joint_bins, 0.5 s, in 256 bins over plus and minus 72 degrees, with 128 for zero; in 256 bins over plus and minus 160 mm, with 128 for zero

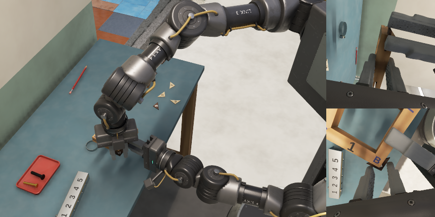R joints 99 5 -125 48 -70 29 55, 672 -190 132, -1 0 -100, -99 16 1, 23. L joints 34 -13 -42 61 -12 -2 -75, 634 -233 125, 58 -81 0, 0 0 100, 19. Torso joints 759. Camera 814 457 1014, -27 -63 -73, -92 39 1

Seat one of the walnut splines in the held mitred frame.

128 128 128 128 128 128 128 54 128 128 128 128 128 128 128 0 128
